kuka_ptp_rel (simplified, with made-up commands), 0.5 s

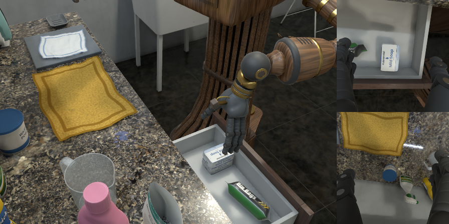R joints 110 -22 6 8 -115 -65, 666 30 1300, 0 0 -100, 0 100 0, 126, tips 0 -75 145, 23 74 147, 0 74 147, -23 74 147. L joints -13 70 121 -115 68 -74, 459 395 909, 32 -16 -93, -24 -97 8, 126, tips 0 74 145, 23 -74 147, 0 -73 147, -23 -73 147. Torso joints 761. Camera 1036 821 1625, -49 -55 -67, -74 67 0

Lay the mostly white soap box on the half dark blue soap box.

R: PTP_REL {A1 0.23, A2 0.00, A3 -0.41, A4 0.07, A5 0.19, A6 -0.02}
L: PTP_REL {A1 2.83, A2 2.29, A3 2.18, A4 -0.47, A5 0.03, A6 2.83}
L: SET_thumb({thumb_x 0.0, thumb_y 1.0, thumb_z -0.7})
